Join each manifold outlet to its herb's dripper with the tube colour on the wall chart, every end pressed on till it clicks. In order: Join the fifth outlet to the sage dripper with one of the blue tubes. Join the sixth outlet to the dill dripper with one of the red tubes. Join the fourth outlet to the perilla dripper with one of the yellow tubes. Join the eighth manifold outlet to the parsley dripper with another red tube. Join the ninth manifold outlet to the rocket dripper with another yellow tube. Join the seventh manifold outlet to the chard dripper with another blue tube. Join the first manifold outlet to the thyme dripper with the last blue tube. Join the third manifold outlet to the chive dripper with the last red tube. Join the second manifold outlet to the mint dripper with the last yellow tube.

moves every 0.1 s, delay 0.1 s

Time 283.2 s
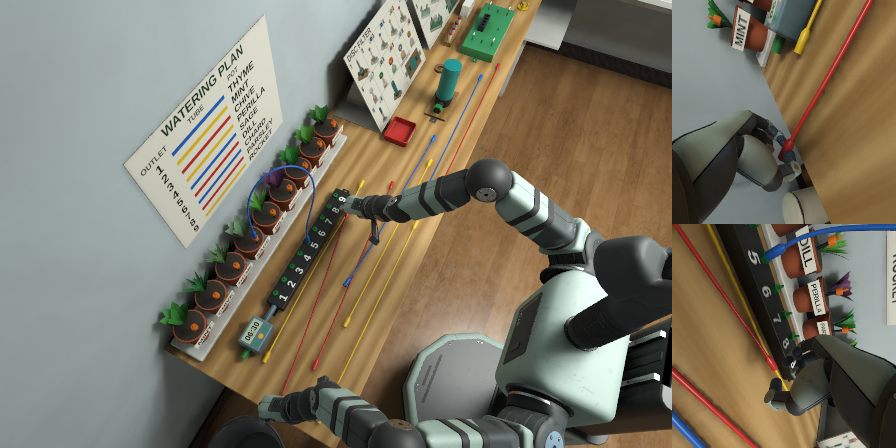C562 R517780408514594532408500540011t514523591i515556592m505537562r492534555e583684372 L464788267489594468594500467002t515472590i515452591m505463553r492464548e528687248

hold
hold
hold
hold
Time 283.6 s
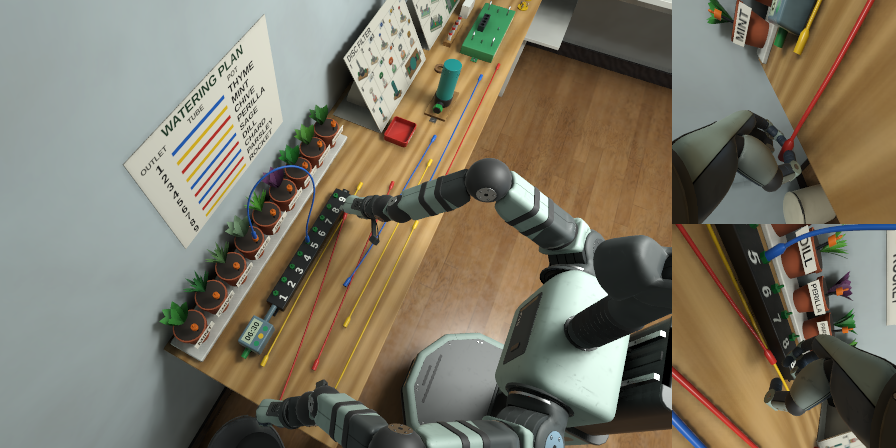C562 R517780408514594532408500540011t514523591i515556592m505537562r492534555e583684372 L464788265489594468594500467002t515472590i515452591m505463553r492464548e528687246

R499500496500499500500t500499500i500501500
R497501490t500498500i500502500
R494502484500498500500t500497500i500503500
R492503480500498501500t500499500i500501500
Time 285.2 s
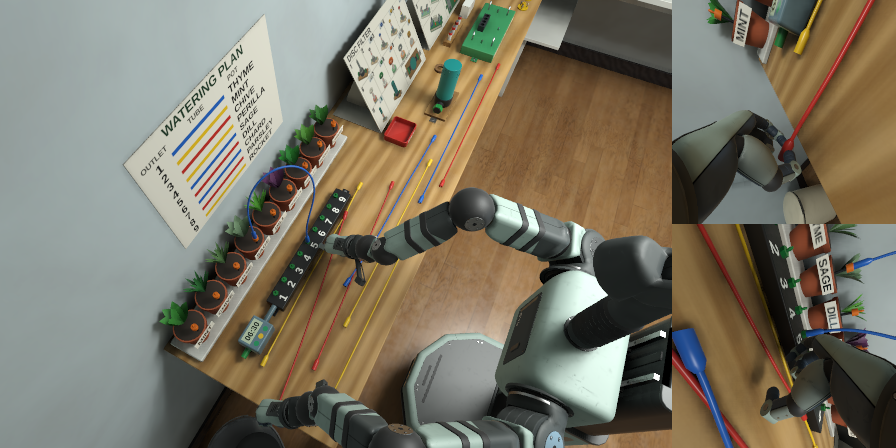C562 R504786380510594533405500530028t513511591i513568592m505537562r492534555e575692360 L464788265489594468594500467002t515472590i515452591m505463553r492464548e528687246

R501508500e497510506
R501508501t500503500i500498500e497510506
R501505501t501506500i500496500e498508504
R501503500i501495500
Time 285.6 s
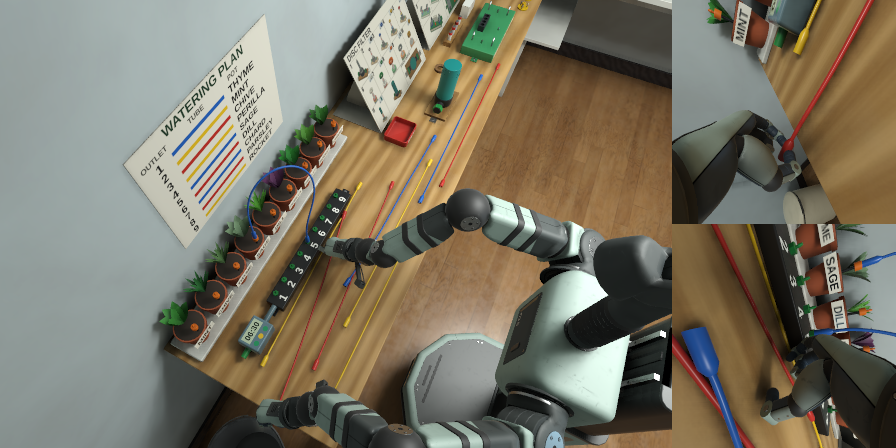C562 R503790380510594533405500530028t513512591i513568592m505537562r492534555e574695361 L464788265489594468594500467002t515472590i515452591m505463553r492464548e528687246

Ri501495500
Ri501495500
Ri500495500
R502501500t500501500i500495500
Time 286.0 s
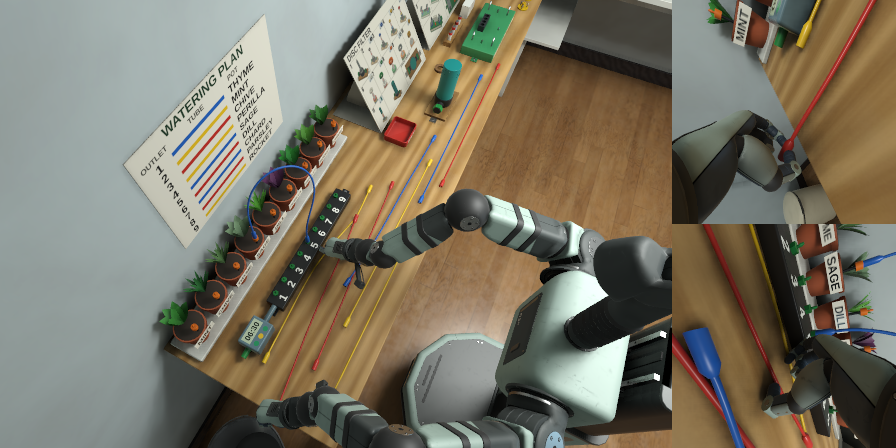C562 R503790379510594533405499530020t513517591i514562592m505537562r492534555e573696362 L464788265489594468594500467002t515472590i515452591m505463553r492464548e528687246

Rt501502500i501495500
Rt501503500i501495500
Rt501504500i501495500
Ri500495500
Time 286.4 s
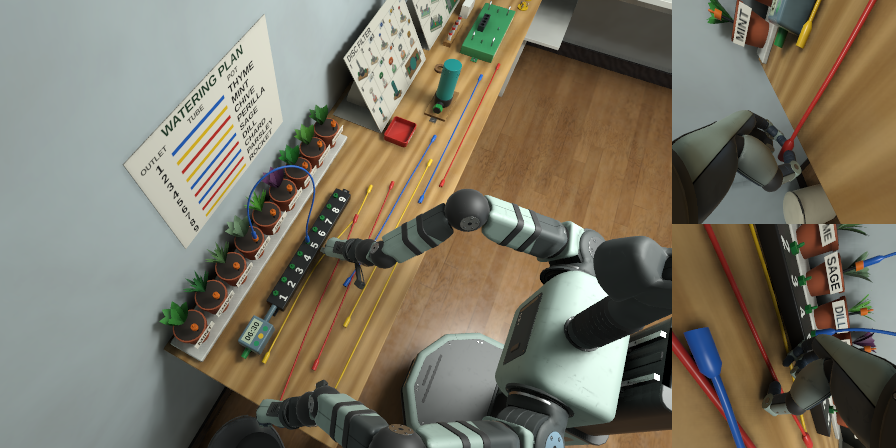C562 R503790379510594533405499530015t514519591i515556591m505537562r492534555e573696362 L464788265489594468594500467002t515472590i515452591m505463553r492464548e528687246

Rt500504500i500495501
Ri500495501
Rt501504500i501495500
Rt501504500i501495500
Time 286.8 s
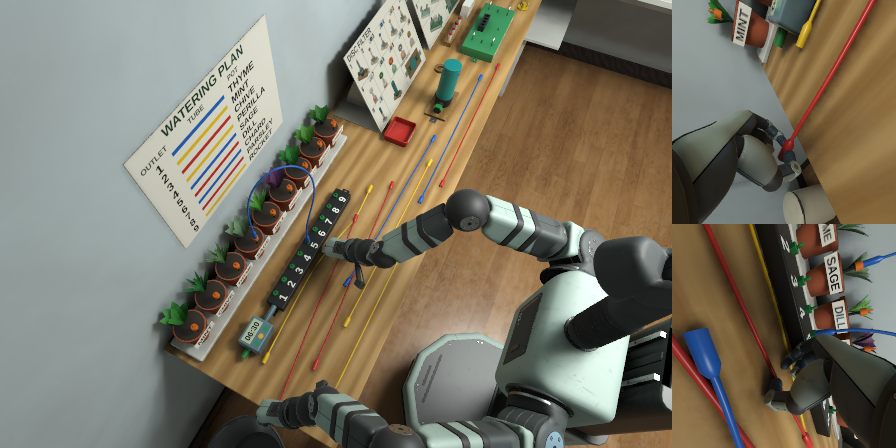C562 R503790379510594533405499530008t514523591i515551592m505537562r492534555e573696362 L464788265489594468594500467002t515472590i515452591m505463553r492464548e528687246

Rt500504500i500495500
Rt500504500i500496501
Ri500496500
Rt500504500i500496500
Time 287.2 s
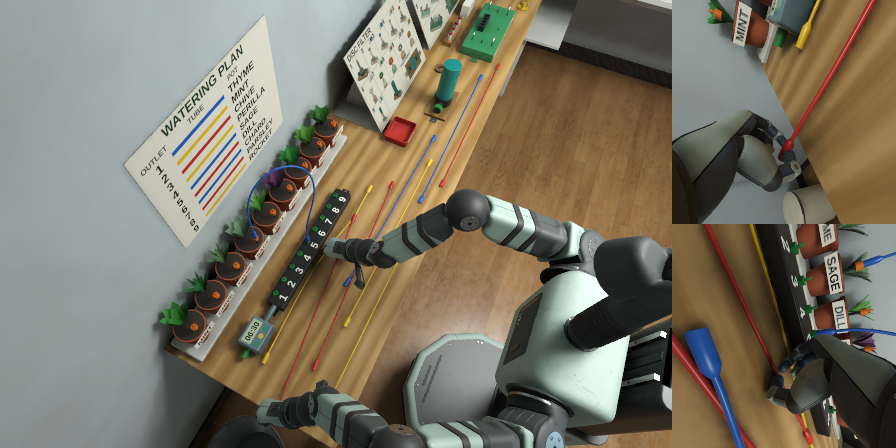C562 R503790379510594533405499530001t514528591i516545592m505537562r492534555e573696362 L464788265489594468594500467002t515472590i515452591m505463553r492464548e528687246

Rt500504499i501496499
Rt500505500i500496499
Ri501496499
Rt500501499i500499500
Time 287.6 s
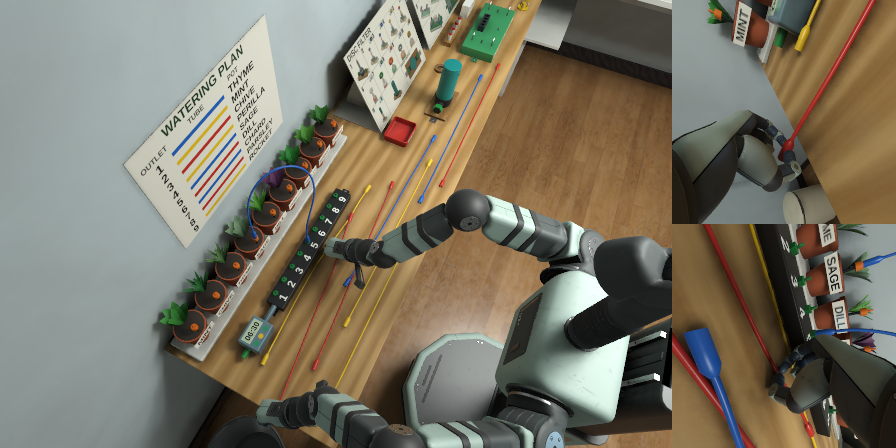C562 R503790379510594533405499530000t514530591i516543592m505537562r492534555e573696362 L464788265489594468594500467002t515472590i515452591m505463553r492464548e528687246

Rt501505497i501495497m500500499r500500499
Rt501509495i501492495m500500497r500500497
Rt501512494i502490494
Rt501511494m500500497r500500498
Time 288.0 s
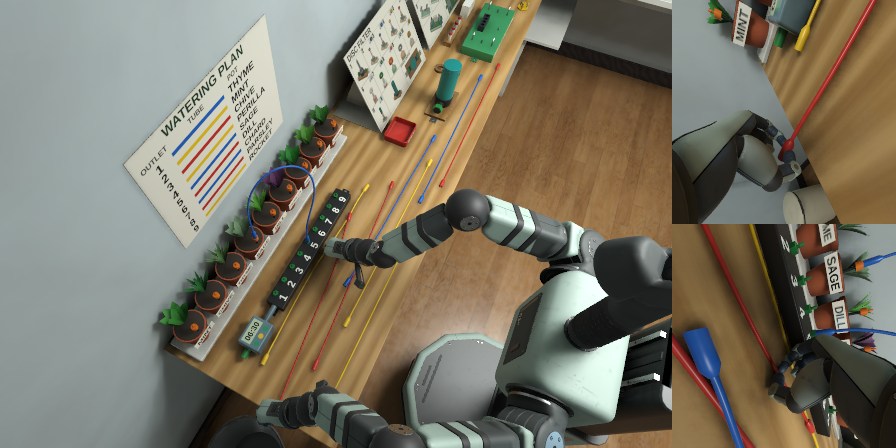C562 R503790380510594533405499530000t515530591i517543591m506537560r492534553e573696362 L464788265489594468594500467002t515472590i515452591m505463553r492464548e528687246

Rm500500497r500500498
Rr500500498
Rm500500497r500500498
Rr500500498
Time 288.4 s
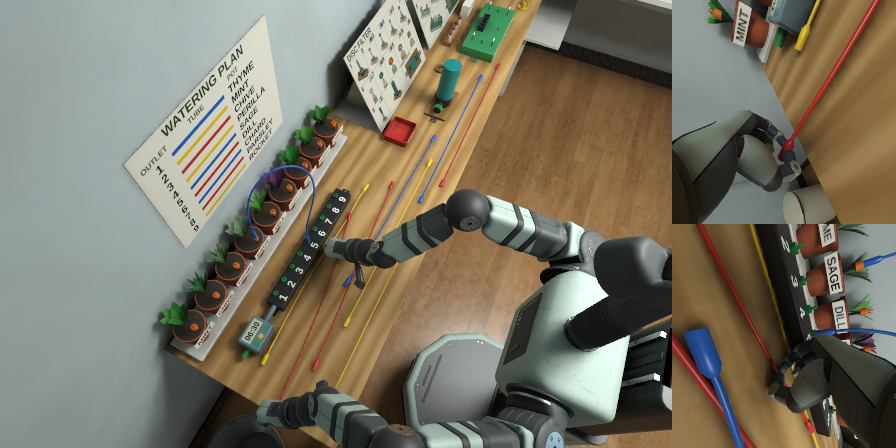C562 R503790379510594533405499530000t515530591i516543591m506537557r492534551e573696362 L464788265489594468594500467002t515472590i515452591m505463553r492464548e528687246

Rm500500498r500500498
Rm500500498r500501498
hold
Rm500501498r500501499
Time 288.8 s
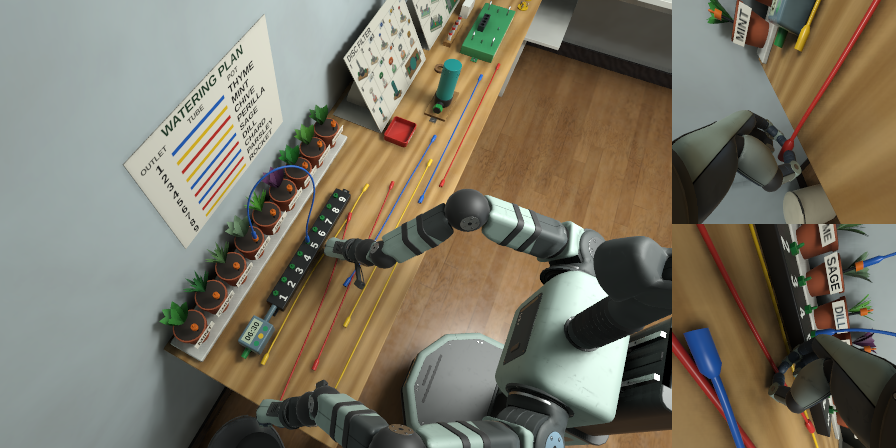C562 R503790379510594533405499530000t515530591i516543591m506537554r492534548e573696362 L464788265489594468594500467002t515472590i515452591m505463553r492464548e528687246

Rr500501499
hold
Rr500501499
hold
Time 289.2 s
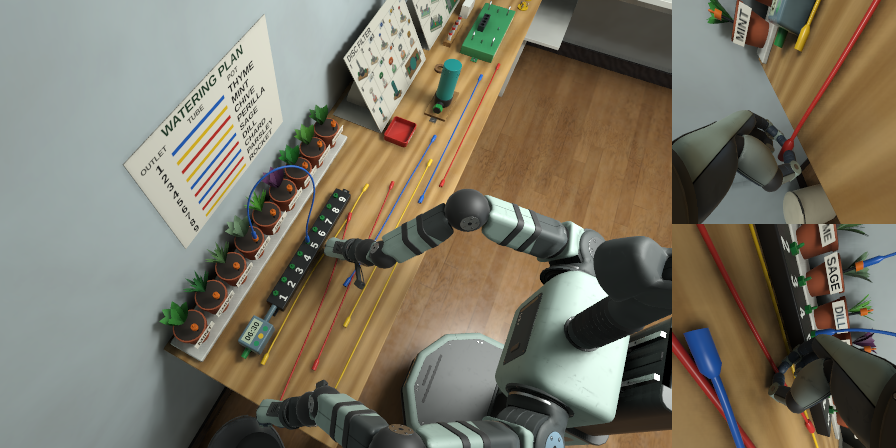C562 R503790379510594533405499530000t515530591i516543591m506538552r492536547e573696362 L464788265489594468594500467002t515472590i515452591m505463553r492464548e528687246

R504501499
R507501498
R509501497
R511500496
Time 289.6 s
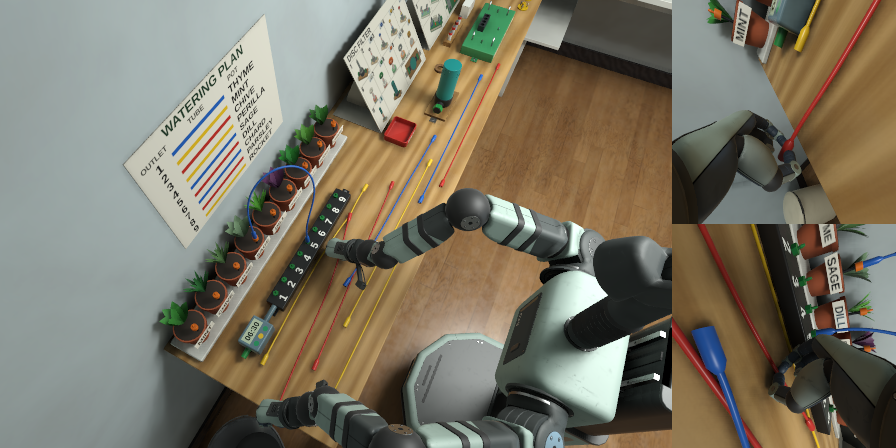C562 R505790379510594533405499530000t515530591i516543592m506538552r492536547e574695362 L464788265489594468594500467002t515472590i515452591m505463553r492464548e528687246

R512500495
R512500495
R510500496
R509500497
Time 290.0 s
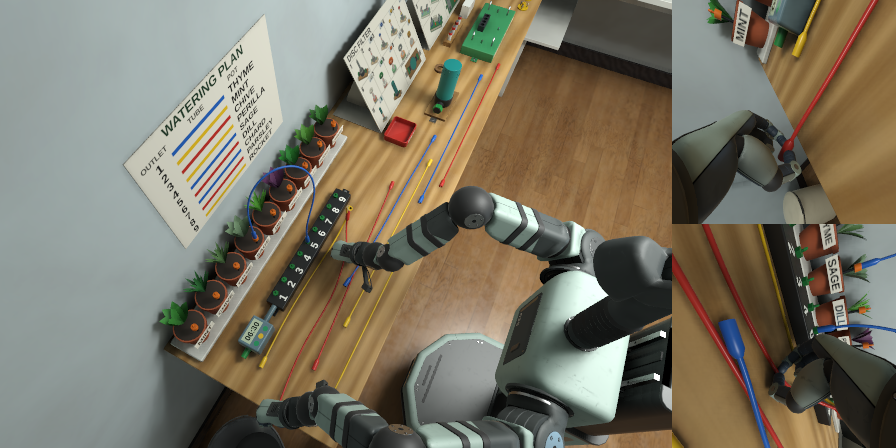C562 R509790377510594533405499530000t514530591i516543592m506538552r492536547e575693361 L464788265489594468594500467002t515472590i515452591m505463553r492464548e528687246

R506500498
hold
hold
hold
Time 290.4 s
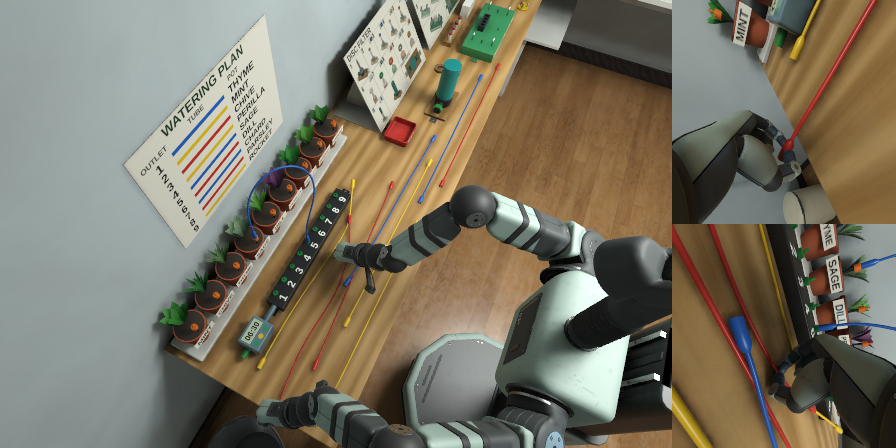C562 R510790376510594533405500530000t514530591i516543592m506538552r492536547e575692361 L464788265489594468594500467002t515472590i515452591m505463553r492464548e528687246

hold
hold
hold
hold
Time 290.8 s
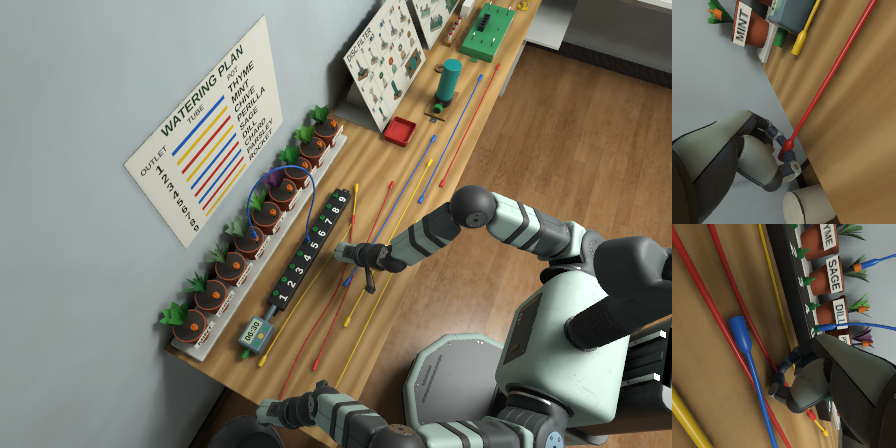C562 R510790376510594533405500530000t514530591i516543592m506538552r492536547e575692361 L464788265489594468594500467002t515472590i515452591m505463553r492464548e528687246

hold
hold
hold
hold
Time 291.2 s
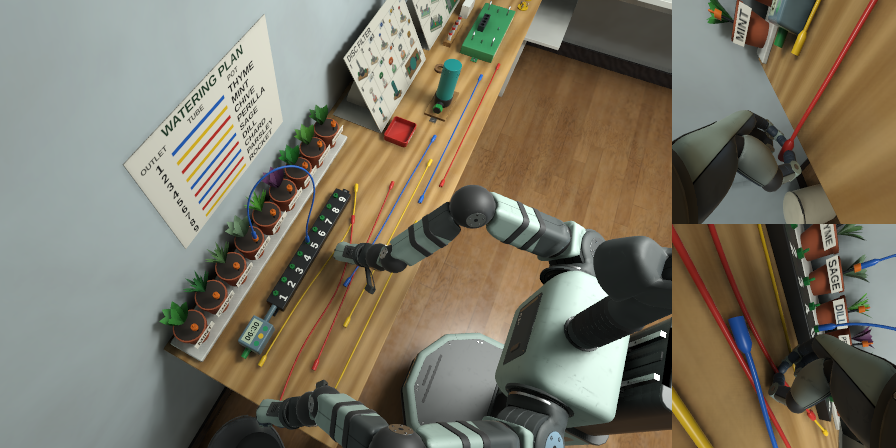C562 R510790376510594533405500530000t514530591i516543592m506538552r492536547e575692361 L464788265489594468594500467002t515472590i515452591m505463553r492464548e528687246

hold
hold
hold
hold
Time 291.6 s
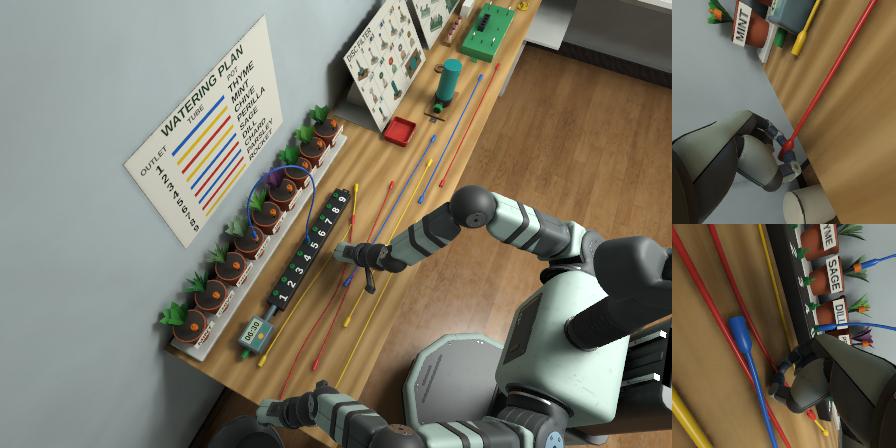C562 R510790376510594533405500530000t514530591i516543592m506538552r492536547e575692361 L464788265489594468594500467002t515472590i515452591m505463553r492464548e528687246

hold
hold
hold
hold
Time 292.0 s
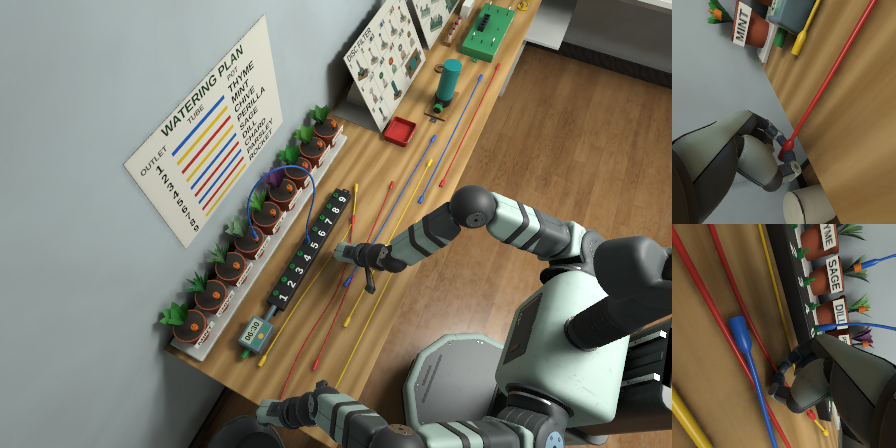C562 R510790376510594533405500530000t514530591i516543592m506538552r492536547e575692361 L464788265489594468594500467002t515472590i515452591m505463553r492464548e528687246

hold
hold
hold
hold
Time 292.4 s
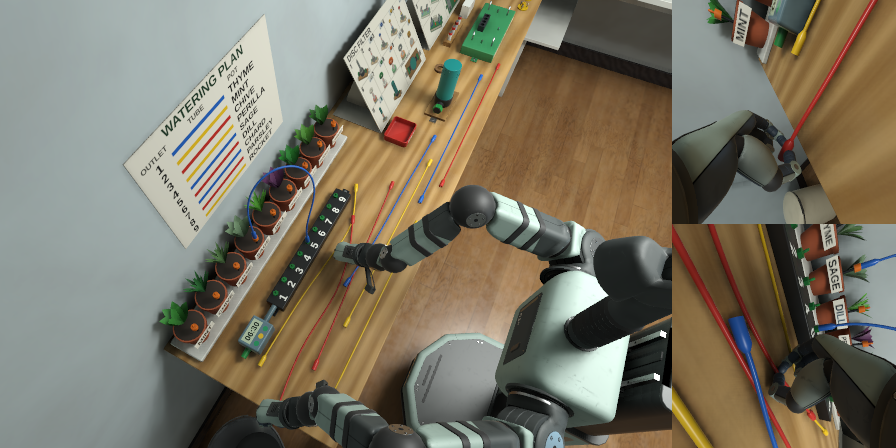C562 R510790376510594533405500530000t514530591i516543592m506538552r492536547e575692361 L464788265489594468594500467002t515472590i515452591m505463553r492464548e528687246

hold
hold
hold
R501498500i502491494
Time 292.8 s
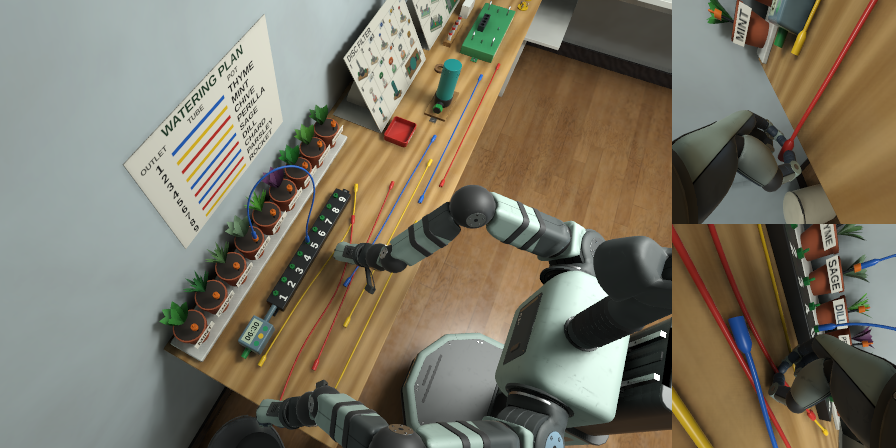C562 R510790376510594533405500530000t514530591i516543592m506538552r492536547e575692361 L464788265489594468594500467002t515472590i515452591m505463553r492464548e528687246

R501497500t501506496i501497496m500499503r500499502
Rt500498498i499506499m500500504r500498505
R502497501t500493500i498512500m500499508r500499505
R503493503t500491501i498512501m500501506r500499505
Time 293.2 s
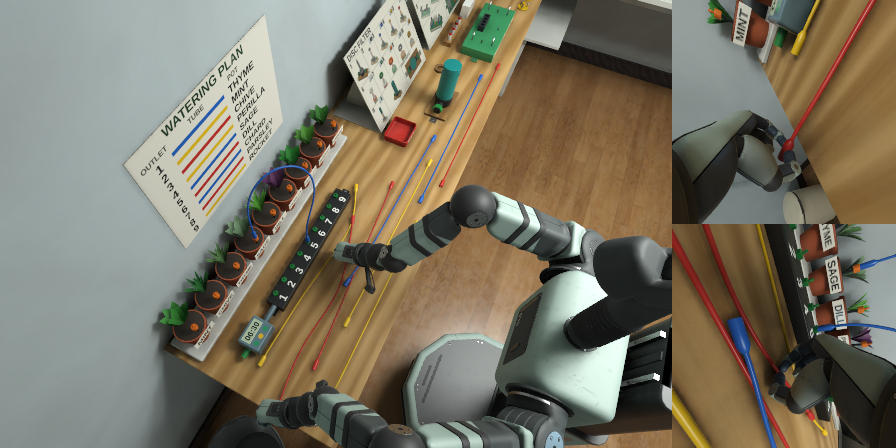C562 R510789376510594533405500530000t514530589i516546591m506537556r492534550e575691361 L464788265489594468594500467002t515472590i515452591m505463553r492464548e528687246

R505488506t500494501m500500502r500499505
R506485510t500498500i500502500m500500503
R506484513500499501500
R506488520500496500500
